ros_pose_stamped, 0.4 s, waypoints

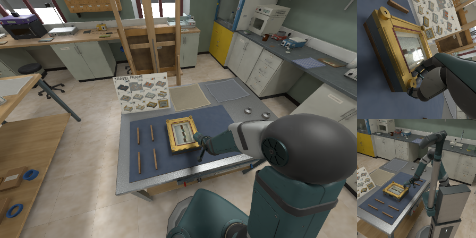R 373 316 93, 29 -11 -95, 37 93 1, 22, tips 13 28 124, 23 71 125, 6 59 124. Base. Head 36 51. Camera 2 217 777, 51 37 -78, 59 -81 0
pose: {position: {x: 0.3734, y: 0.3164, z: 0.0927}, orientation: {x: 0.188, y: 0.969, z: -0.026, w: 0.157}}
gripper: {position: 0.0223}
thumb: {thumb_x: 0.0129, thumb_y: 0.0280, thumb_z: 0.1238}
index: {index_x: 0.0230, index_y: 0.0714, index_z: 0.1253}
middle: {middle_x: 0.0062, middle_y: 0.0592, middle_z: 0.1244}
base: {forward: 0.0000, left: 0.0000, turn_left: 0.000}
head: {pan: 0.627, tilt: 0.891}

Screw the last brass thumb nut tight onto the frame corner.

pose: {position: {x: 0.3742, y: 0.3151, z: 0.0920}, orientation: {x: 0.356, y: 0.934, z: -0.009, w: 0.028}}
gripper: {position: 0.0019}
thumb: {thumb_x: 0.0181, thumb_y: 0.0524, thumb_z: 0.1151}
index: {index_x: 0.0219, index_y: 0.0575, index_z: 0.1219}
middle: {middle_x: 0.0054, middle_y: 0.0490, middle_z: 0.1193}
base: {forward: 0.0001, left: 0.0000, turn_left: 0.000}
head: {pan: 0.629, tilt: 0.891}
